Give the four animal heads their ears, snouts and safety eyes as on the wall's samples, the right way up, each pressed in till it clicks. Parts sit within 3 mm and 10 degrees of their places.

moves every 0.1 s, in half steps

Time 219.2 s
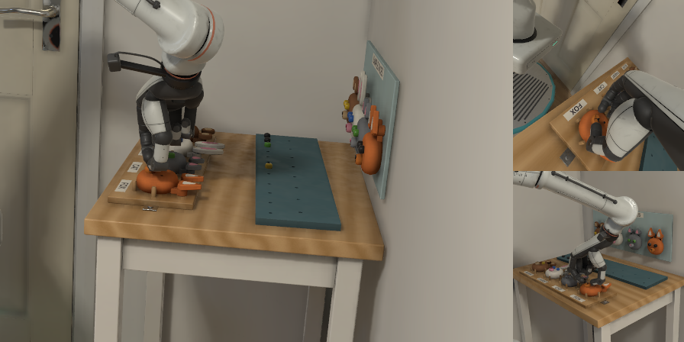C516 R463606607500600500471500596012t524542655i525591656m509562605r486557594l470555584e388504611

R500512500
R500506500
R498502500
hold
hold
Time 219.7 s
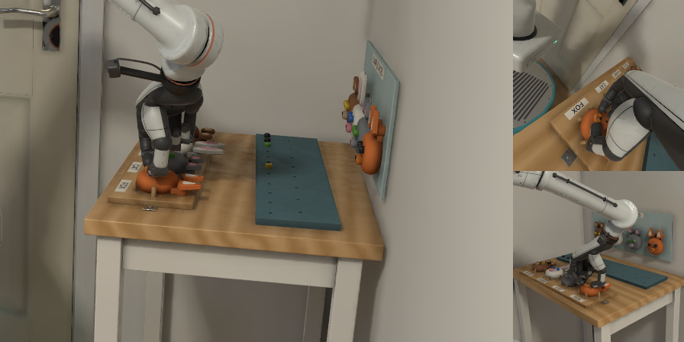C516 R463608607500600500471500596012t524542655i525591656m509562605r486557594l470555584e389504610

R500502500t500503500i500498501
Rt500505500i500496501
R498504500i500496501
R498506498t500499499i500495500
R500508498i500495500
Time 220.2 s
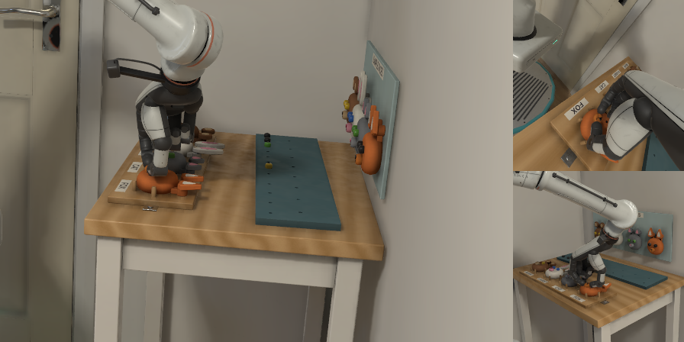C516 R463608607500600500471500596009t524544655i525587656m509562605r486557594l470555584e389504610

R500510500i501495500
R500512498t502511496i502491496m500500498r500500498l500500499
R500514496t503523491i504482491m500499495r500500496l501500496
R500518496t504531485i505474485r500500496
R498520498t504527487i504476487m500500495r500500496l501501496
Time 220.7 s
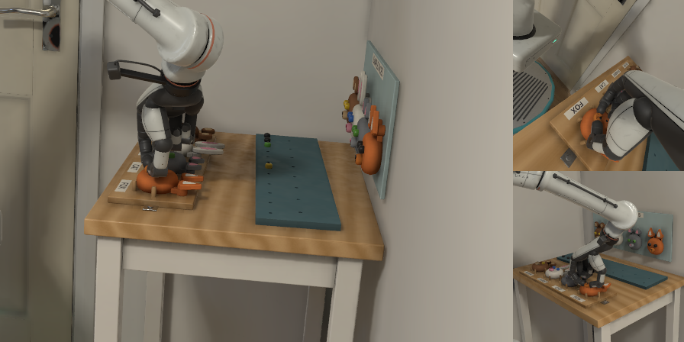C516 R463609607500600500472500596005t524547653i527584654m509561601r486557590l470556581e389505610

R498524498t503528487i503475486m500500495r500500496l501501496
R498528498i505475486m500500496r500501496
R498532498m500500496r500501496l500501497
R498536498m500500496r500501496l500501497
Ri505475487m500500496r500501496l500501497
